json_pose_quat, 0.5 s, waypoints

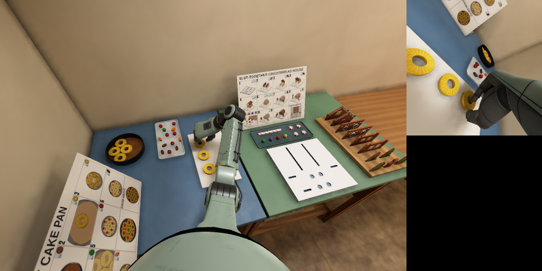R 725 49 43, 35 6 -93, -16 99 0, 11, tips 19 35 148, 21 78 150, 8 53 89, -13 49 79. Base. Camera 109 6 766, 67 5 -74, 7 -100 0
{"arm": {"position": [0.725, 0.049, 0.043], "rotation": [0.180, -0.078, 0.980, 0.014], "gripper": 0.011, "thumb": [0.019, 0.035, 0.148], "index": [0.021, 0.078, 0.150], "middle": [0.008, 0.053, 0.089], "ring": [-0.013, 0.049, 0.079]}, "base": [0.000, 0.000, 0.000]}

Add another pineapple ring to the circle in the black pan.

{"arm": {"position": [0.725, 0.049, 0.028], "gripper": 0.012}}
